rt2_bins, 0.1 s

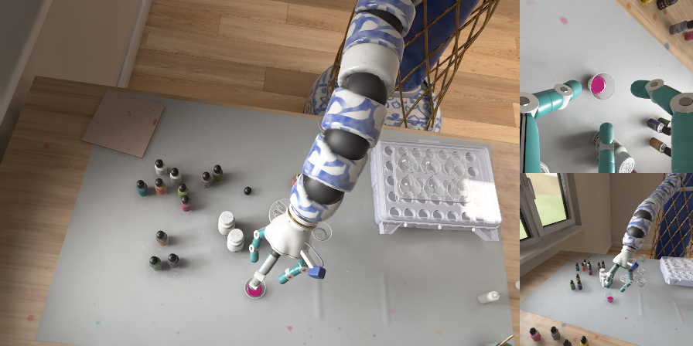R 880 -445 76, 49 -29 -82, -9 -96 28, 62, tips 0 -39 146, 33 20 147, -33 20 147. Camera 1065 -510 944, -42 3 -91, -11 99 9

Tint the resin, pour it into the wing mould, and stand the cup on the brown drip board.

0 132 126 121 128 128 128 144 128 128 128 128 128 128 128 128 128
